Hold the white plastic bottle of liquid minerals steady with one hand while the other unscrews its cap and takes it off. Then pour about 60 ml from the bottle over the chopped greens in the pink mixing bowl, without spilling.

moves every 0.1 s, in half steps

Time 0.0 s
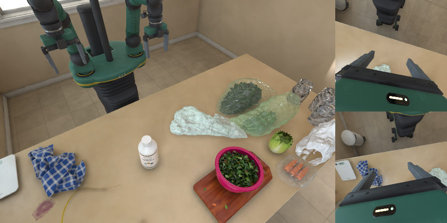C549 R393621422500600500580500560110e368593484 L486638478500600500580500560110e451593545

R498498504 L499498502
R500492504 L501494503
R501480503e502486496 L500482504e501486498
R501466503e500468500 L500466504e500468500
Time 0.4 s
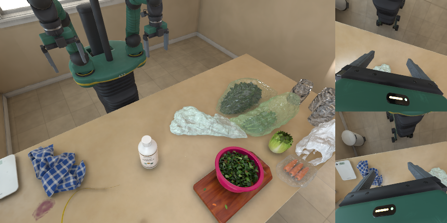C549 R394619422500600500580500560110e368593483 L486636478500600500580500560110e452592545

R498454504e501458498 L498452504e501458498
R498444504e503460495 L498444504e504460493
R499444502e503458495 L501444503e503458495
R501448503e501456498 L501450503e502456496
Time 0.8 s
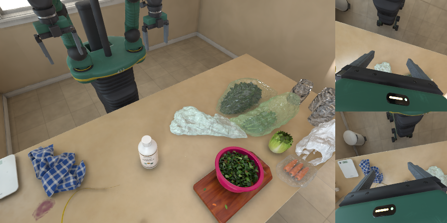C549 R393608422500600500580500560110e369583483 L486625478500600500580500560110e452583544

R501452503e501456498 L499452502e501456498
R498448504e500456500 L498450504e501456498
R498450504e501456498 L498450504e501456498
R500452504e501456498 L500452504e503456499
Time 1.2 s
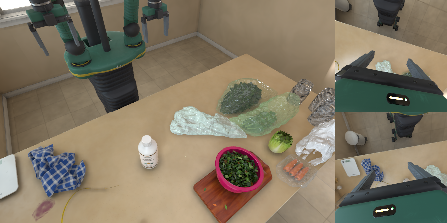C549 R393598422500600500580500560110e369573483 L485615478500600500580500560110e452573544

R501456503e502456496 L501458503e500456500
R499466502e498458504 L501468503e499458502
R499482502e498474504 Le499476502
hold
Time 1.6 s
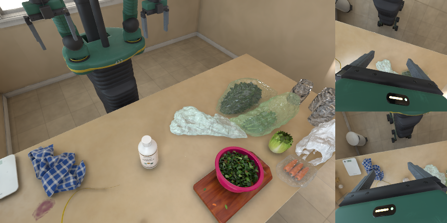C549 R393593422500600500580500560110e368565484 L486610478500600500580500560110e451565545

L498496504
hold
hold
hold
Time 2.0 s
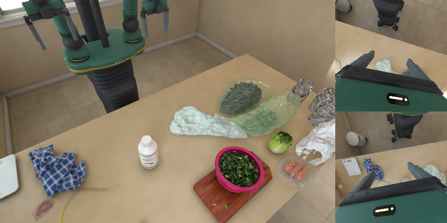C549 R393593421500600500580500560110e368565484 L485610478500600500580500560110e451565545

B501501498
B506507489
B513515476
B520523463
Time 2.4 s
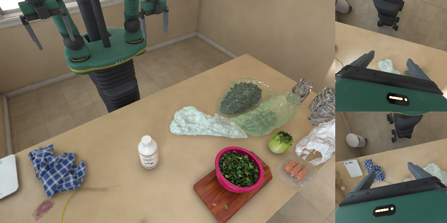C549 R390593421500600500583499555110e370565484 L485609473501600500583499555110e455565542

B527530451
B533536441
B537540434
B540542429
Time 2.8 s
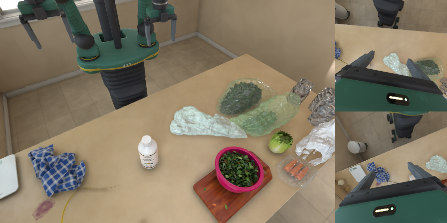C549 R390593420500600500592500539110e379565486 L493610453500600500592500539110e473565528

B541542427
B540541429
B537539434
B533535441
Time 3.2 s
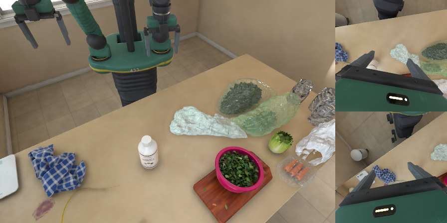C549 R387593418500600500598500519110e389565485 L494610429500600500598500519110e490565506

B527529450
B521523462
R489498508 B513515476
B505507489
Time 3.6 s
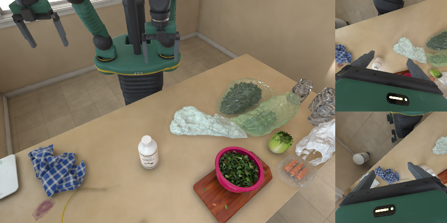C549 R385593417500600501600500509110e395565484 L493610417500600501600500509110e498565493

hold
hold
hold
hold
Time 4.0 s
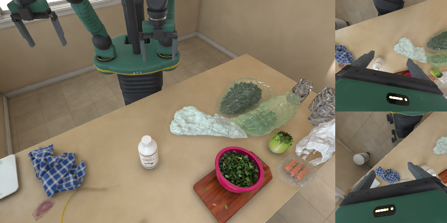C549 R383593419500600500600500508110e395565485 L491610418500600500600500508110e498565493

hold
hold
hold
hold
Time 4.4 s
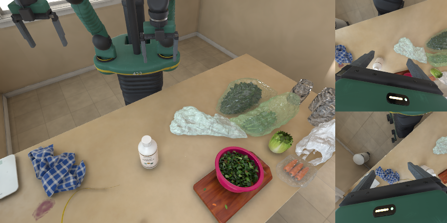C549 R384593418500600500600500509110e395565484 L492610418500600500600500508110e498565492

hold
L501498503
R504502500500506500500 L501504498497500501500
R511508496500516500500 L499518493491502500500
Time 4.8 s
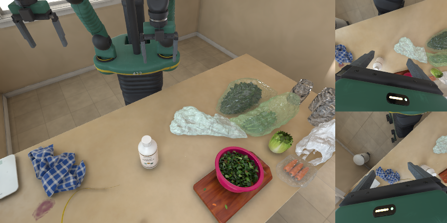C549 R384594418500600501600500505110e395565485 L492611417500600499600500508110e498565493

R518520491500534500460 L497542483481504502500
R528534485498558499500 L493570470468508502500
R538546479498576499500 L491592460458510503500
R544552475499584502500 L488602456453510503500
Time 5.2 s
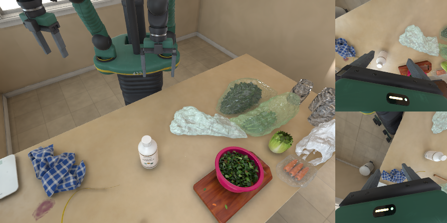C549 R390602414500600500592500462070e397564485 L490628410498597476600503502110e499561503

R545554473499586502500 L488604453453510503500
R543554472498586499500 L487604451451512504500
R543554472498586499500 L487602451451512504500
R542552474498586499500 L485598454451512504500
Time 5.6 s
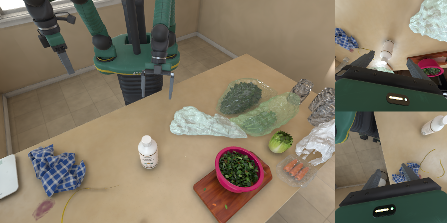C549 R399614408499600501552501415070e401565484 L487650399491584446600505492110e499560508

R539546477498576499500 L486586462455510504500
R529532483498556499500 L496564473468506502500
R519522489498540499500 L505544482478502500500
R515516492498532499500 L498534486479502501500
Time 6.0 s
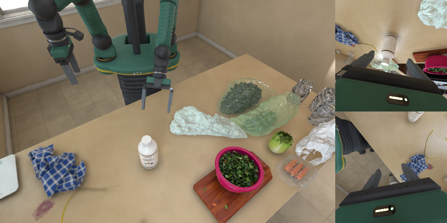C549 R405622404500600500515500401070e403566481 L486664393488571430599504487110e504563499

R516516495500530500500 L495530484481504502500
R517518493500532500500 L493532483481506502500
R523530485500550500500 L491554473474508503500
R534544477500572500500 L487574460462508503500
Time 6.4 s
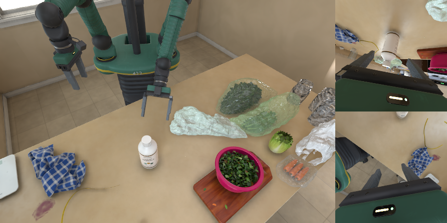C549 R409628401500600501483501401070e405567479 L484674388484558420598502482110e517570487

R541552471500582500500 L486576457462508505500
R543554472498582499500 L488564461466508505500
R537546480498572499500 L491544473474506503500
R529534488498560499500 L493524487484504501500
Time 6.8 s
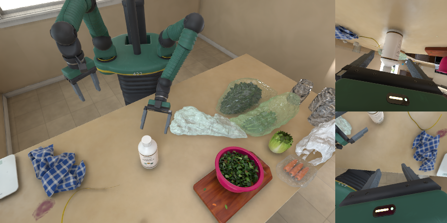C549 R417639395500600501434501425070e409570474 L482686380479540411597501477110e530591466

R517522493498544499500 L495510497491502500500
R509512496498528499500
R504506497500512500500
hold
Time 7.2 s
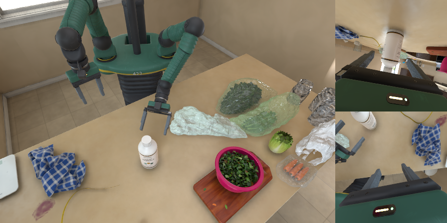C549 R420642393500600501421501438070e411572472 L482687380478537410597500477110e531595464

hold
R498496504
hold
hold
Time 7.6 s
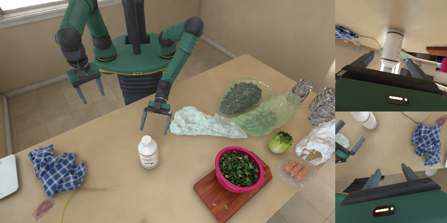C549 R420642394500600500422500438070e411572472 L482687380478537410597500477110e531595464

hold
R498496504 L498494504
R497494505
hold
hold
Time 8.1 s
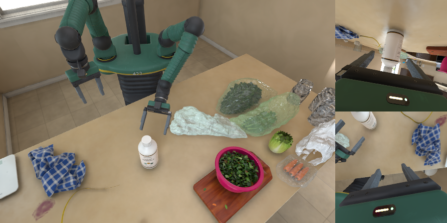C549 R419641394500600500422500438070e411572472 L482687380478537410597500477110e531595464

hold
hold
L499502493
L498508481
L496518464
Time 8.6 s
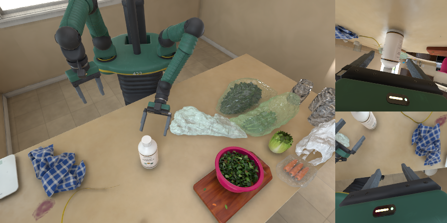C549 R419641394500600500422500438070e411572472 L481688378478537410597500477110e531596463

L493524447
L489528436
L486528435
L486526435
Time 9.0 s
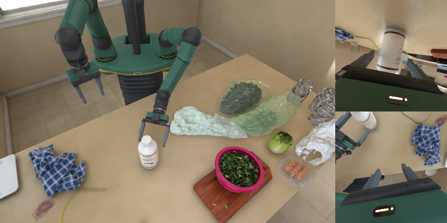C549 R419641394500600500422500438070e411572472 L479694365478537410597500476110e528605457

L484522438
L486518448
L489514459
L492510471
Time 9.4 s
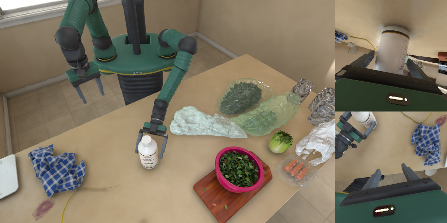C549 R419641394500600500422500438070e411572472 L477699353478537410597500477110e524612452

L495504484
L498498495
hold
hold
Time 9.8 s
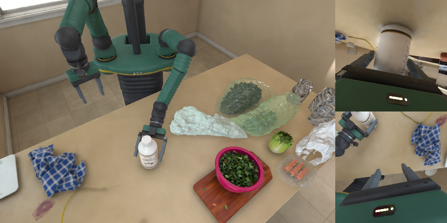C549 R419641394500600500422501438070e411572472 L476700351478537410597500477110e523614451

R501498503 L499498502500500500460
L499498502500500500460
L499496502500500500460
L499496502500500500460
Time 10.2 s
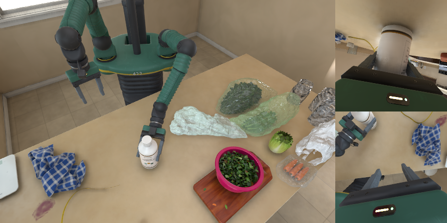C549 R419641394500600500422501438070e411572472 L476700351478537410597500477084e523614451

L501496503500500500490
L501496503500500500490
L501496503500500500490
hold
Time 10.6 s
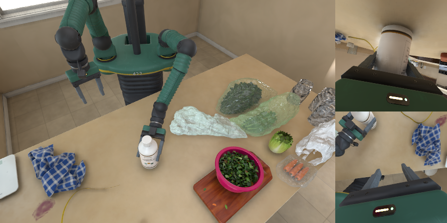C549 R419641394500600500422501438070e411572472 L476700351478537410597500476084e523614451

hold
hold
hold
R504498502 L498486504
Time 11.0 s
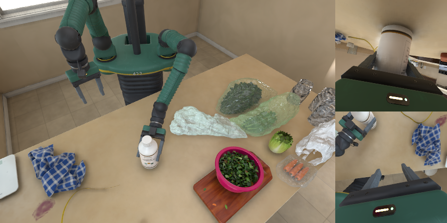C549 R419641394500600500422501438070e411572472 L476700351478537410597500476084e523614451

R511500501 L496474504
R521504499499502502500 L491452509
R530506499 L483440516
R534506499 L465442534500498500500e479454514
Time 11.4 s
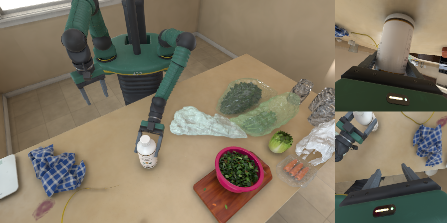C549 R424643393499600500421500439070e413573471 L474691353478538410597500477085e522607453

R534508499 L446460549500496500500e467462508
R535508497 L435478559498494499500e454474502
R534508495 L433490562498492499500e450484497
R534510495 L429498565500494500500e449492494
